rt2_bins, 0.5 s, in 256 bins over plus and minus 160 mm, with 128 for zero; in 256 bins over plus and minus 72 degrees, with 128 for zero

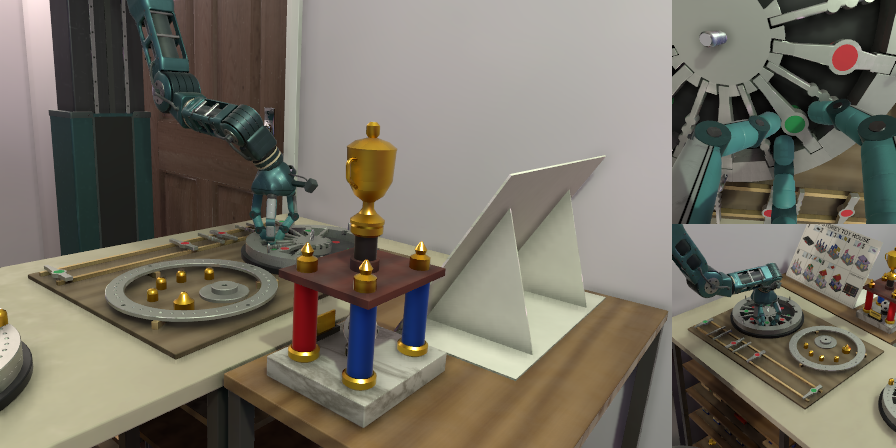R 517 -7 48, 1 -2 -100, -40 -92 1, 24, tips 0 -13 152, 28 16 154, -14 8 153. Base. Camera 1260 -828 353, -56 79 -24, 81 59 5

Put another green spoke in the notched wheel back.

0 128 128 128 128 128 128 220 128 128 128 125 126 128 128 127 128 128 128 128
